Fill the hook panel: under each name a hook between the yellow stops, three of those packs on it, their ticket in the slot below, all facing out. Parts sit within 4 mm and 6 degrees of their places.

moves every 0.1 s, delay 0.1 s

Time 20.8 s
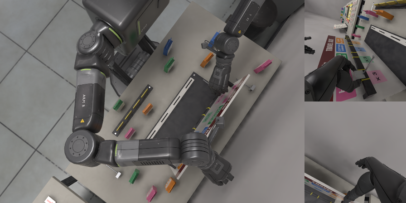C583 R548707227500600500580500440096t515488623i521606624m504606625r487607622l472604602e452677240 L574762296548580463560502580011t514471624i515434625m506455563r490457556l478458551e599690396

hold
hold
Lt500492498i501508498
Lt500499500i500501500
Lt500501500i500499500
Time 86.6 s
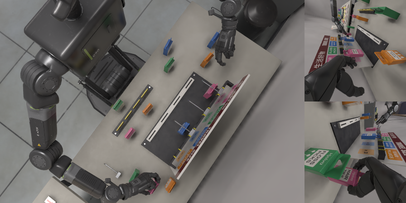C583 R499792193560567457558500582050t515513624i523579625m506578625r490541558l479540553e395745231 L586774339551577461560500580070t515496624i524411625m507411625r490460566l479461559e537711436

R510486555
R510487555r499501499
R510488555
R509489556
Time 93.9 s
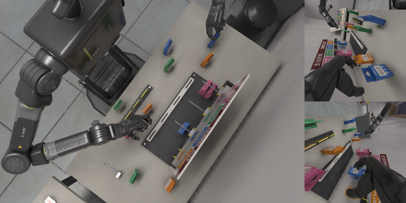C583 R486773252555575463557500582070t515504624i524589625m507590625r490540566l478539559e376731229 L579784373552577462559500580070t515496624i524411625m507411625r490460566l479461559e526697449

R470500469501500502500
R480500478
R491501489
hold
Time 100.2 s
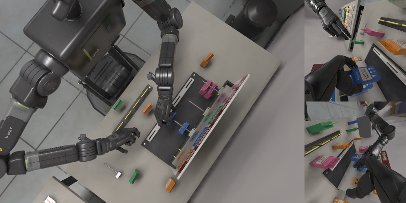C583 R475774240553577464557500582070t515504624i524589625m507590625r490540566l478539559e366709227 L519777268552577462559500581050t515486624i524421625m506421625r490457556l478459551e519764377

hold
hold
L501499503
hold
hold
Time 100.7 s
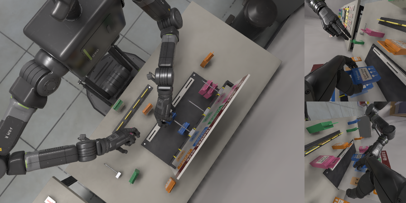C583 R475774240553577464557500582070t515504624i524589625m507590625r490540566l478539559e366709227 L518777268552577462559500581050t515486624i524421625m506421625r490457556l478459551e519764377

hold
L506500495499500499500
L512501490499501498500
L518501486499501498500
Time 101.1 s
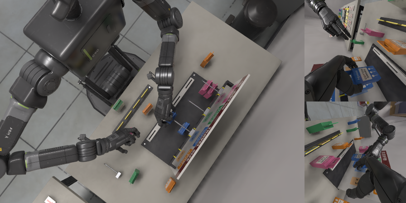C583 R475774240553577464557500582070t515504624i524589625m507590625r490540566l478539559e366709227 L519777268552576462559501581050t515486624i524421625m506421625r490457556l478459551e520764377

L520502485
L519502487
L515503491
L509502495
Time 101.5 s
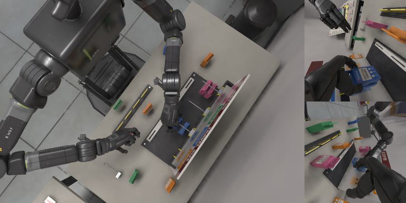C583 R475774240553577464557500582070t515504624i524589625m507590625r490540566l478539559e366709227 L527778262553575461560500580050t515486624i524421625m506421625r490457556l478459551e523761373

hold
hold
hold
Ri500501500m500499500
Rt500496501i498505501m499488498
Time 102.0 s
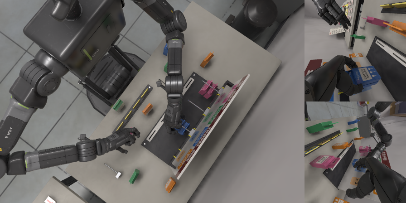C583 R475774240553577464557500582070t515504624i524589625m507590625r490540566l478539559e366709227 L529779260553575461560500580050t515486624i524421625m506421625r490457556l478459551e523761372

Rt500490500i495511500m498469483
Rt500486499i494513499m499458461
Rt500488498i493510498m501469455
Ri496505498m501486468
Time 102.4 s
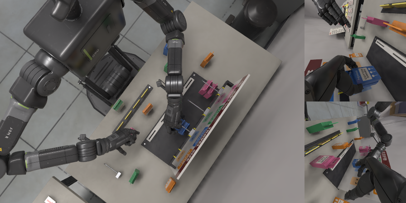C583 R475774240553577464557500582069t515492624i518603625m505551598r490540566l478539559e366709227 L529779260553575461560500580050t515486624i524421625m506421625r490457556l478459551e523761372

hold
Rm500499495
hold
hold
hold
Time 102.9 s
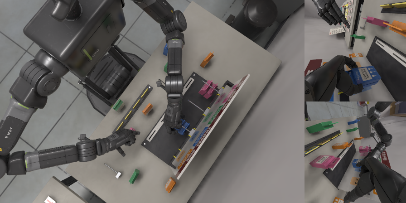C583 R475774240553577464557500582070t515488623i515601625m506544574r490540566l478539559e366709227 L529779260553575461560500580050t515486624i524421625m506421625r490457556l478459551e523761372

hold
R496506491t500507501i499498500 Lt501489499i500506500m500505500
R490513480t500513501i499493500 Lt500496500i500502500m500502500
R485520469t500516501i500490500 Lt500501500i500499500m500499500
R483523463t500513500 Lt500501500i500499500
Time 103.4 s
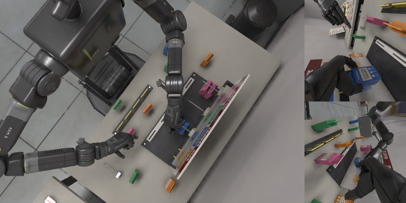C583 R473778235553577464557500582057t515497624i514595626m506544574r490540566l478539559e365708227 L529779260553575461560500580052t515487624i524421626m506421626r490457556l478459551e523761372

R481525460t500513500i500492499e495504504 Lt500501500i500498500m500498500
R481524461t500513500i500489500e495510505 Lt500502500i500498500m500498500
R480525461t500506500i500488500 Lt500504500i500495500m500495500r500501501l500501501
R482524461t500504500i500495500 L499498503t500502500i500497500m500497500r500501502l501502502
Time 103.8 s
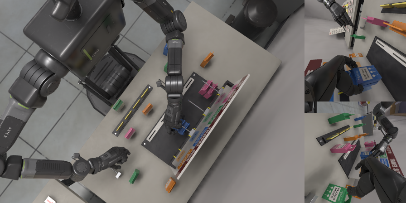C583 R465788218553577464557500582035t515513624i515583625m506544574r490540566l478539559e363709228 L529779260553575461560500580057t515490625i524418626m507418625r490457556l478459551e523761372

R482523462t500502500i500495500 L491493509t500506500i500493500m500493500r500502506l500501503
R484522465 L482487516t500502500i500497500m500497500r500501504
R487517474t500499500i500498500 L477483526t500507500i500493500m500493500l501501505
R492510484t501505499i501494499m500500499r500500499l501500499 L481483536t500511500i500489500m500489500r500502504
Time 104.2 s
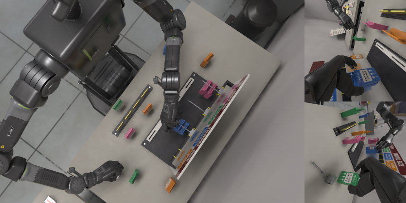C583 R457798203553577464557499582029t515516624i515577625m506543574r490540566l478539559e363717231 L524776264553575460560500580067t515494625i524412626m507412625r490459561l478460554e523762374

R496503493t500501500i500499500m500500501r499500500l501500500 L497489545t501515499i500485500m500485500l501501504e500502537
Rt500503500i500497500m500500501r500500499 L513496550t501513498i499489499m500486499e505497547
R501499501t500499500i500503500m500500501r500500501l500500501 L521501551r500500502e508490554
Ri500502500 L523502551t500504499i500497499m500496500l500500501
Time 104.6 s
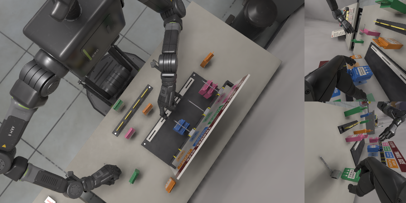C583 R456800200553576464557500582026t515518624i515574625m506543574r490540566l479539559e364721231 L524772283553575460560500580096t515510623i524397625m507396625r490461564l479461559e523762389

L522501551
R500500500500499500500 L522501551
L522501550
L522501551
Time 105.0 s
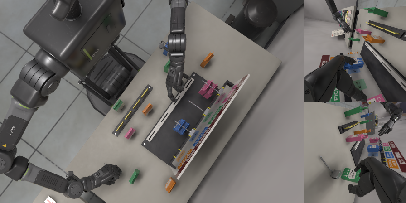C583 R456800200553577464556500583028t515517624i515576625m506543574r490540567l479539560e364721231 L532773303553575460560500580096t515512623i524394624m507393625r490460565l479461559e526753413

L523501551
L522501551
R501499501 L522502550
L520501546
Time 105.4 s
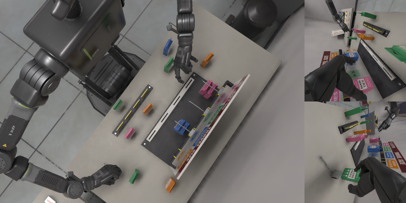C583 R456800200554576464556500583028t515517624i515576625m506543574r490540567l479539560e364721231 L541773324553575460560500580096t515512623i524394624m507393625r490460565l479461559e527734436

L517501535
L512500523
L506500511
L503500504
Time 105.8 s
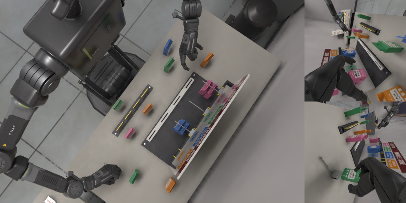C583 R456800200554576464556500583028t515517624i515576625m506543574r490540567l479539560e364721231 L547774337553575460560500580096t515512623i524394624m507393625r490460565l479461559e527712446

hold
hold
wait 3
L500500499
hold
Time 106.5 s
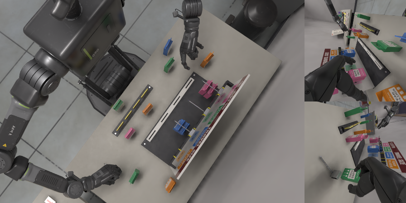C583 R456800200554576464556500583028t515517624i515576625m506543574r490540567l479539560e364721231 L547774337553575460560500580096t515512623i524394624m507393625r490460565l479461559e527711447

L500500499
hold
hold
hold
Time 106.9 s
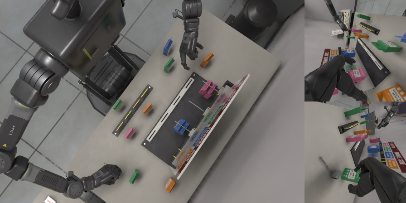C583 R456800200554576464556500583028t515517624i515576625m506543574r490540567l479539560e364721231 L547774337553575460560500580096t515512623i524394624m507393625r490460565l479461559e527711447

hold
R501512500500501500500
R500525500
R500532500500501500500
R500531499t500503500i500498500
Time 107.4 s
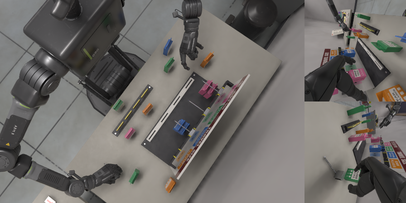C583 R456806200553576464557500582028t515517624i515576625m506543574r490540567l479539560e365725233 L547774337553575460560500580096t515512623i524394624m507393625r490460565l479461559e527711446

R500525500t500508500i500492500
R500517501t500512500i500488500
R501508500t500507500i500492500
R501502500i500496499m500500499r500500499l500500499
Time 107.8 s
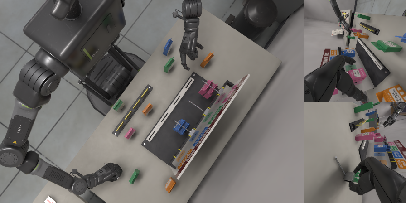C583 R456816200553576463557500582016t515525624i515568626m506543574r490540567l479539560e368734235 L547774337553575460560500580096t515512623i524394624m507393625r490460565l479461559e527711447

R500500500t501508498i501491497m500500497r500500497l500500498
Rt502514497i502486496l501500497
Rt502514496m500500497r500500497
Rt501515497i501487497m500500497r500500497l501501497
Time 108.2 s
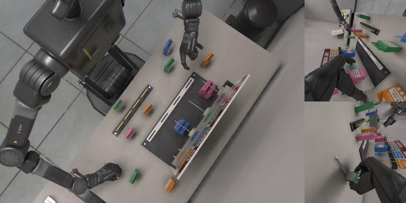C583 R456816200553576463557500582013t515527624i516566625m506543572r490540564l479539557e369735236 L547774337553575460560500580096t515512623i524394624m507393625r490460565l479461559e527711447

Rt501514496m500500497r500500497
Rm500500497r500500497l501500498
Rm500500497r500500497l500500498
hold
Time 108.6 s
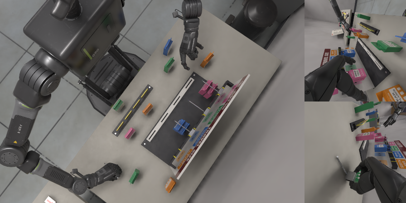C583 R456816200553576463557500582012t515527624i515566625m506544568r490540560l479539554e369735236 L547774337553575460560500580096t515512623i524394624m507393625r490460565l479461559e527711447

Ri502486496m500500497r500501497l500500498
hold
Rm500500497l500501498
hold
R501492501m500501498r500501499
R503480502
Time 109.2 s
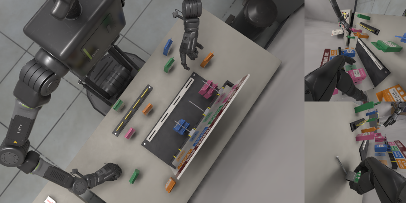C583 R456816200553576463557500582012t515527624i515566625m506544563r490541557l478541551e369735236 L547774337553575460560500580096t515512623i524394624m507393625r490460565l479461559e527711447

R510469508500501501500l500501499
R520463517m500501500r499501499
R529461525
R534461528501500501500
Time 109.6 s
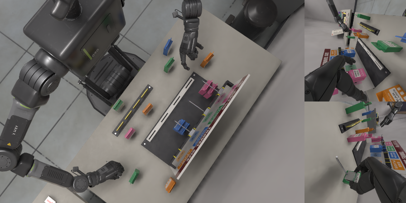C583 R461804205552577463558500582013t515527624i515566625m506545563r490542556l478541551e366727233 L547774337553575461560500580096t515512623i524394624m507393625r490460565l479461559e527711447

R537462526
R540463523
R543465520501500500500
R545466517502501501500
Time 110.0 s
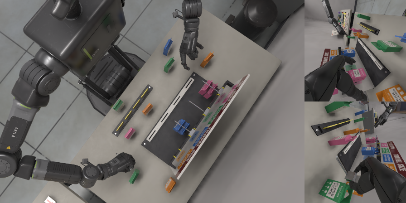C583 R476789215551578463558501582013t515527624i515566625m506545563r490542556l478542551e369721228 L547774337553575461560500580096t515512623i524394624m507393625r490460565l479461559e527711447

R546467515
R547466515
R546465515501500501500
R544464515
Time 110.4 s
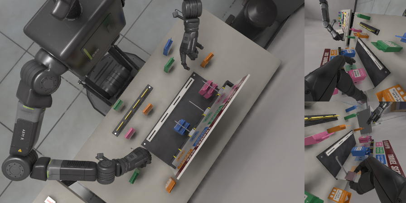C583 R495775221550579464558500581013t515527624i515566625m506545563r490542556l478542551e381726225 L547774337553575461560500580096t515512623i524394624m507393625r490460565l479461559e527711446

R542463517
R540462518501501500500e543502493
R540462517501501501500
R539466514
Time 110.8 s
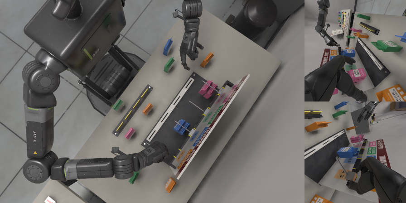C583 R512760228549580465559500581013t515527624i515566625m506545563r490542556l478542551e398729222 L547774337553575461560500580096t515512623i524394624m507393625r490460565l479461559e527711446

R533478509
R524495500
R513505495
hold
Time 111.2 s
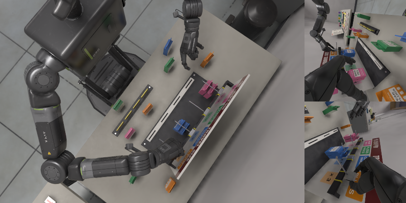C583 R525754230548580465559500581013t515527624i515566625m506545563r490542556l478542551e413729221 L548774337553575460560500580096t515512623i524394624m507393625r490460565l479461559e527711447

hold
hold
hold
Rt500514496r500501500
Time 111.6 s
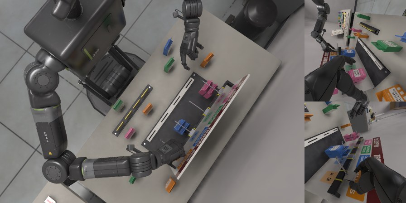C583 R525755230548580465559500581013t515527624i515566625m506545563r490542556l478542551e415730221 L547774337553575460560500580096t515512623i524394624m507393625r490460565l479461559e527711447

hold
hold
hold
hold
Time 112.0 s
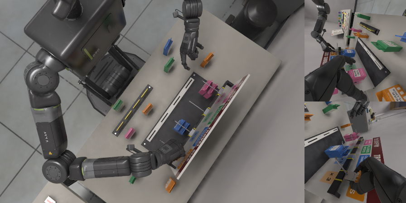C583 R525755230548580465559500581013t514528624i515566625m506545563r490543556l478542550e414730221 L547774337553575460560500580096t515512623i524394624m507393625r490460565l479461559e527711447

hold
R498499500498501502500
R498500500495502504500
R499502501494502504500
R499503501496501502500
R499504500498501501500
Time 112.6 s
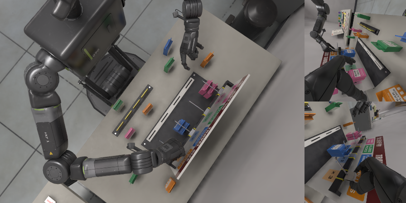C583 R525755230544580460560507579013t514528624i515566625m506545563r490543556l478542550e416729221 L547774337553575460560500580096t515512623i524394624m507393625r490460565l479461559e527711447

R499504500
R499505500
R499505500
R499505500
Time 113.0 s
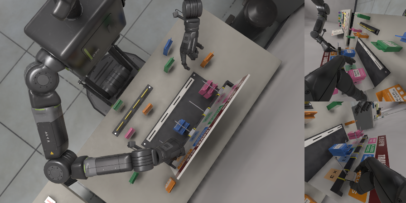C583 R524757230543580458561509579013t514528624i515566625m506545563r490543556l478542550e416730221 L547774337553575460560500580096t515512623i524394624m507393625r490460565l479461559e527711447

R499504500
R499504500
R500505500
R500505500
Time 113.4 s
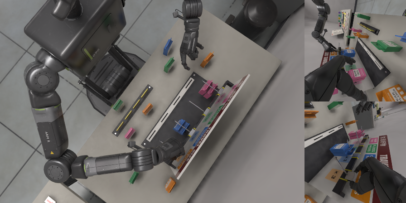C583 R524760230543580458561509579013t514528624i515566625m506545563r490543556l478542550e416730222 L547774337553575460560500580096t515512623i524394624m507393625r490460565l479461559e527711447

R499505500
R499504500
R499499500
hold
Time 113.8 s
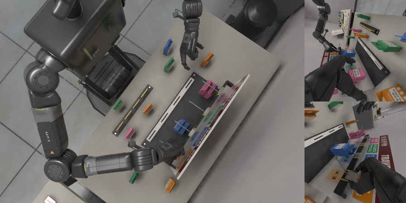C583 R525761230544580458561508579013t514528624i515566625m506545563r490543556l478542550e415731222 L547774337553575460560500580096t515512623i524394624m507393625r490460565l479461559e527711447

hold
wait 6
Rt501508498i501492498
Rt500501500i500499500
Rt500499500i500501500
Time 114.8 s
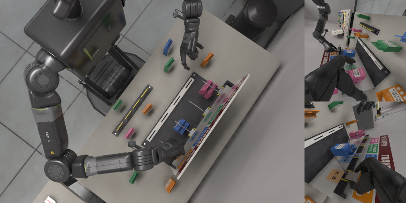C583 R525761230543580458561509579013t514527624i515566625m506545563r490543556l478542550e416731222 L547774337553575460560500580096t515512623i524394624m507393625r490460565l479461559e527711447

Rt500499500i500502500
Rt500498500i500502500
Rt500499500
Rt500497500i500504500
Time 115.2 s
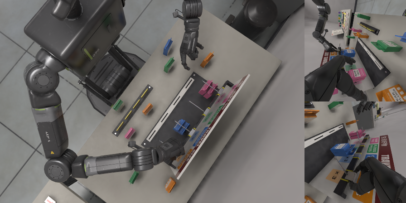C583 R524761230543580458561509579017t514525624i515568625m506545563r490543556l478542550e416731222 L547774337553575460560500580096t515512623i524394624m507393625r490460565l479461559e527711447

hold
Rt500497500i500503500m500499505r500500503l500499501
Rt501498500i500502500m500499506r500499504l501498505
R498496501t501495500i500504500m500500506r500498507l500499504
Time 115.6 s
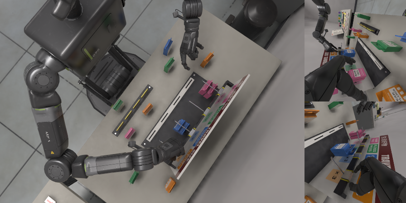C583 R525761230543580458561509579021t514522624i515572625m506545564r490543557l478541551e416731222 L547774337553575460560500580096t515512623i524394624m507393625r490460565l479461559e527711447

R494487503m500500506l501499506
R489479506i500503500m500499505r500500503
R484475510m500499504r500500502l501499504
R483477512r500500502l500500502
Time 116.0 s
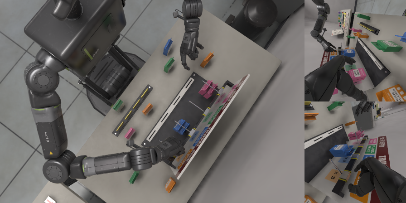C583 R523757231543580458561509579027t515518624i515576625m506544572r490541563l479539557e414729221 L548774337553575460560500580096t515512623i524394624m507393625r490460565l479461559e527711447

R486483510m500500501
R490490506r500499501l500500501
R495496503r500499501
hold
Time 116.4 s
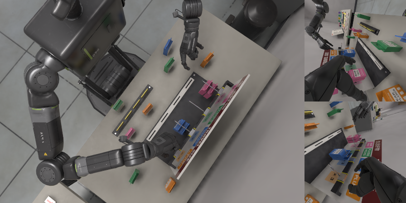C583 R517750235543580458561509579027t515517624i515576625m506543574r490541565l478539559e411727220 L547774337553575460560500580096t515512623i524394624m507393625r490460565l479461559e527711447

hold
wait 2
Rt500496501i501505501m500500505
Rt500487502i503515502m499504523
Rt500477501i506524501m498526544
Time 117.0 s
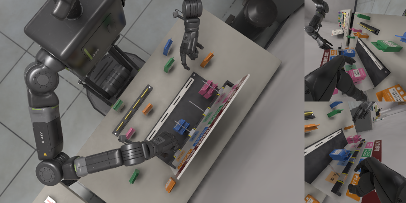C583 R517750235543580458561509579029t515517624i515577625m506543575r490540566l478539560e410727220 L547774337553575460560500580096t515512623i524394624m507393625r490460565l479461559e527711447

Rt500476498i506522498m499551544
Rt500483497i506513498m500558527
Ri504507498m502533508
Rm502518499
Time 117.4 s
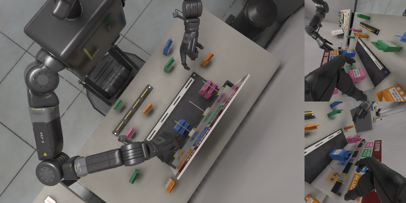C583 R517750235543580458561509579089t515491624i522603625m505588626r490540566l478539560e411727220 L547774337553575460560500580096t515512623i524394624m507393625r490460565l479461559e527711447

Rm501507499
hold
hold
hold
